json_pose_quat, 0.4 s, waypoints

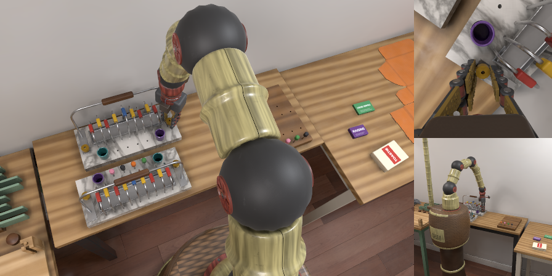R 636 10 31, 5 2 -100, 70 71 5, 25. Base. Camera 85 142 1005, 40 -22 -89, -30 -95 10
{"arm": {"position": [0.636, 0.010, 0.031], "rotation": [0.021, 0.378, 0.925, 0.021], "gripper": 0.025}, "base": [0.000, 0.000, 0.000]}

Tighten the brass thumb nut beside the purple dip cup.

{"arm": {"position": [0.634, 0.010, 0.030], "rotation": [0.010, 0.726, 0.687, 0.028], "gripper": 0.016}}
